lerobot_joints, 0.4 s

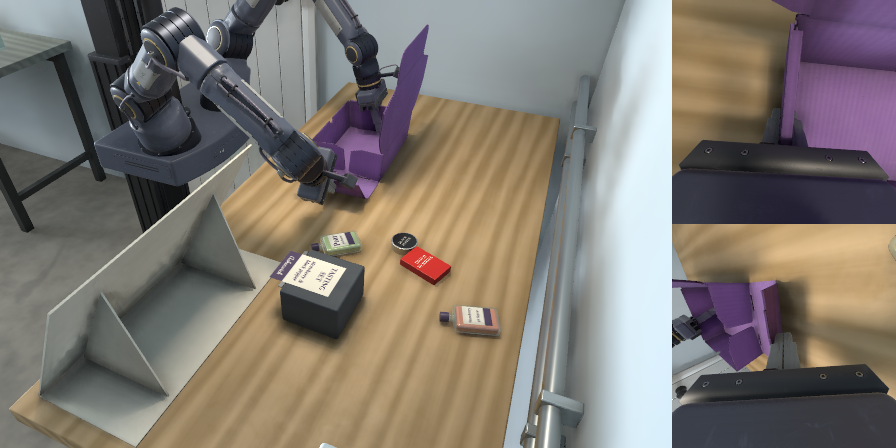R joints 14 47 -6 69 27 72 -28, 568 -229 824, 1 68 -74, 0 -74 -68, 0. L joints -17 42 -14 94 -24 31 25, 565 157 790, 29 1 -96, 0 -100 0, 10. Torso joints 407. Base. Camera 929 -1087 1459, -29 73 -62, 93 38 0
{"right_j1.pos": 14.1, "right_j2.pos": 47.3, "right_j3.pos": -5.5, "right_j4.pos": 69.3, "right_j5.pos": 26.9, "right_j6.pos": 72.2, "right_j7.pos": -28.2, "right_grip.pos": 0, "left_j1.pos": -17.3, "left_j2.pos": 42.4, "left_j3.pos": -13.9, "left_j4.pos": 94.4, "left_j5.pos": -24.4, "left_j6.pos": 31.4, "left_j7.pos": 24.7, "left_grip.pos": 9, "t1.pos": 407.2, "forward.pos": 0.0, "left.pos": 0.0, "turn_left.pos": 0.0}

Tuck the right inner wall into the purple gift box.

{"right_j1.pos": 13.5, "right_j2.pos": 47.9, "right_j3.pos": -4.5, "right_j4.pos": 72.8, "right_j5.pos": 28.3, "right_j6.pos": 67.0, "right_j7.pos": -29.3, "right_grip.pos": 14, "left_j1.pos": -17.9, "left_j2.pos": 43.1, "left_j3.pos": -14.6, "left_j4.pos": 95.0, "left_j5.pos": -24.9, "left_j6.pos": 29.6, "left_j7.pos": 25.8, "left_grip.pos": 8, "t1.pos": 406.6, "forward.pos": 0.0, "left.pos": -0.2, "turn_left.pos": 0.0}
